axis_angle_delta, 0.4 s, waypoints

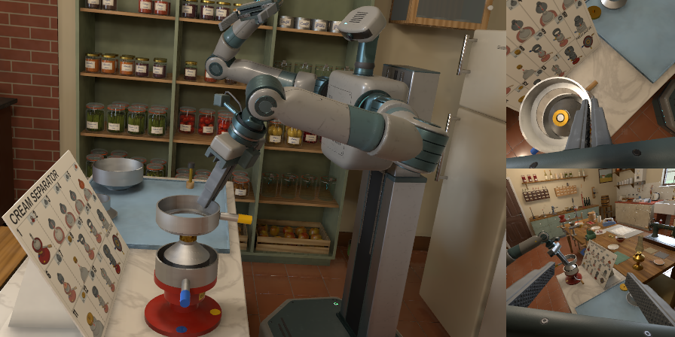R 464 -52 597, 55 77 -32, 73 -63 -27, 128. L 636 556 237, 32 -31 -90, -69 -72 0, 4. Base. Camera 801 1526 601, -25 -93 -28, -97 23 9

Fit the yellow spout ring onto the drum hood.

right position: 0.0 0.0 0.0; rotation: 0.80 -0.56 0.22 0.1
left position: -0.3 1.8 -4.2; rotation: 0.31 -0.01 -0.95 2.2; gripper: 0.0
base: 0.0 0.0 0.0
